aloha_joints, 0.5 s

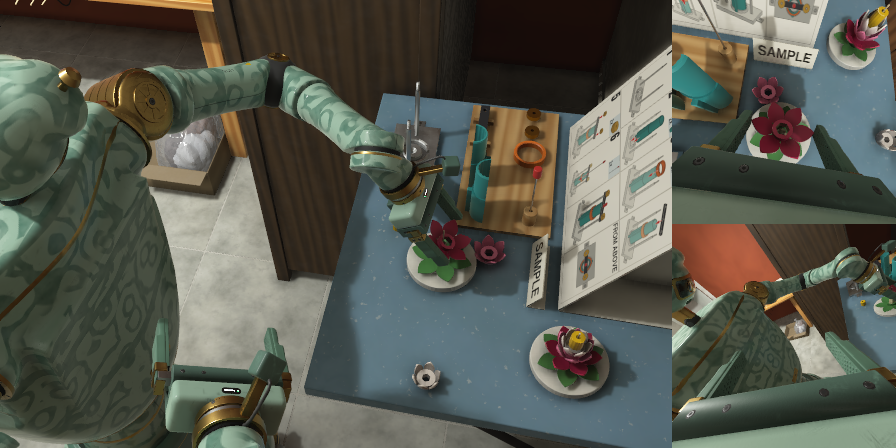R joints 62 25 -20 112 -90 115 -45, 344 -78 1223, -48 82 -31, 85 35 -40, 110. L joints 39 57 -35 116 -164 90 13, 531 326 933, 56 -1 -83, -3 -100 -1, 85. Torso joints 322. Camera 629 -407 1946, -22 56 -80, 96 29 -7
[0.673, 0.996, -0.607, 2.016, -2.859, 1.577, 0.221, 0.78, 1.081, 0.444, -0.343, 1.947, -1.579, 2.005, -0.789, 1.00, 0.322]

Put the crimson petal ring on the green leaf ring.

[0.884, 1.024, -0.939, 1.880, -2.860, 1.414, 0.511, 0.67, 1.083, 0.442, -0.349, 1.938, -1.582, 2.006, -0.794, 1.00, 0.323]
